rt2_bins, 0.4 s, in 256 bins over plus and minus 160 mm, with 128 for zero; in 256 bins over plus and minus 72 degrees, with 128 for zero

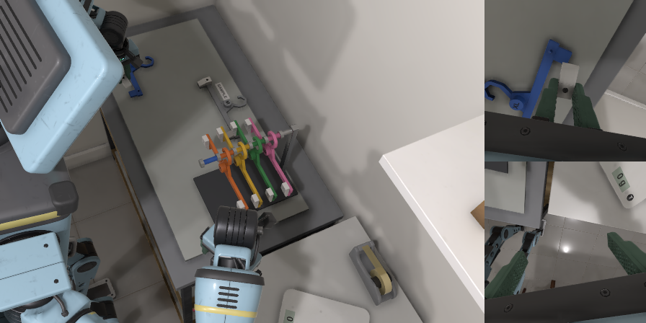R 376 -301 1081, 0 1 -100, 43 -91 -1, 110. L 369 456 856, 0 0 -100, -98 -19 0, 20. Base. Camera 188 -583 2072, 28 43 -86, 90 -42 8

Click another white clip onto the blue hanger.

0 128 128 128 128 128 128 0 139 119 126 129 129 61 255 128 128 128
